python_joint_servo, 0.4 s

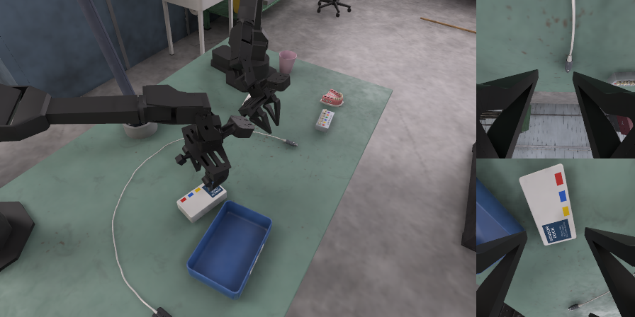R joints 56 36 61 0 84 -17, 347 -38 90, -2 -2 -100, -96 28 1, 66. L joints 58 2 129 -51 45 102, 337 237 65, 60 9 -80, -13 99 2, 39. Camera 665 -290 608, -44 50 -75, 74 67 2
right.servo_j([0.982, 0.635, 1.072, 0.007, 1.460, -0.305])
right.gripper.move(0.066)
left.servo_j([1.016, 0.035, 2.256, -0.896, 0.790, 1.773])
left.gripper.move(0.039)

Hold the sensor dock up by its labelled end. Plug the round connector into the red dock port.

right.servo_j([0.993, 0.693, 1.043, 0.006, 1.430, -0.512])
left.servo_j([0.994, 0.069, 2.269, -0.947, 0.747, 1.806])
